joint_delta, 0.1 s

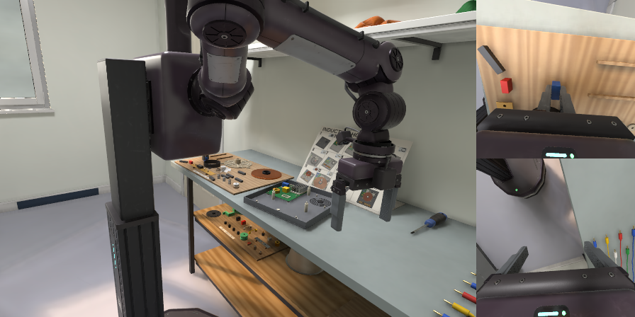R joints 53 133 -63 126 -74 18 -164, 201 -519 214, 0 -1 -100, 97 -25 0, 110. L joints 86 68 -113 55 -66 14 -6, 449 600 30, 0 0 -100, 100 5 0, 15. Torso joints 759. Base. Camera -277 -779 466, 55 79 -27, 82 -56 2

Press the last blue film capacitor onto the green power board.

R500500499500500500500500 L509506502509491494500485 B500500500
